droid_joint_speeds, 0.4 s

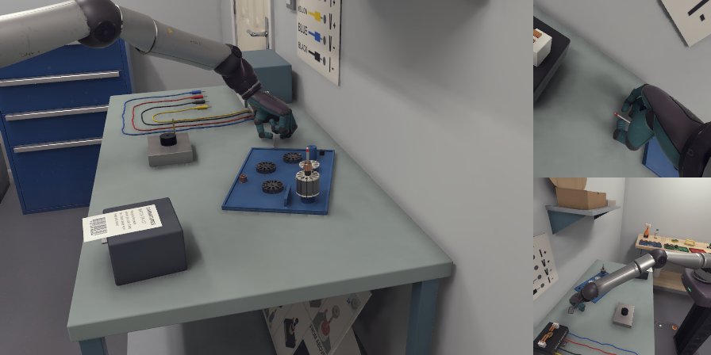R joints -18 84 19 29 -60 53 68, 786 208 -3, -4 -10 -99, 93 -37 0, 6, tips 17 31 106, 18 62 108, 6 43 74, -10 40 66, -22 39 60. Torso joints 767. Base. Camera 386 -955 469, 27 86 -42, 95 -32 -4

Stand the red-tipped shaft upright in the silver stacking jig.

[-0.01, 0.03, 0.00, -0.05, 0.01, 0.01, -0.02, 0.93, 0.000, 0.000, 0.002, -0.002, 0.003, 0.000, 0.000, 0.000, 0.000, 0.000, 0.000, 0.000, 0.000, 0.000, 0.000, -0.001, 0.000, 0.000, 0.000]
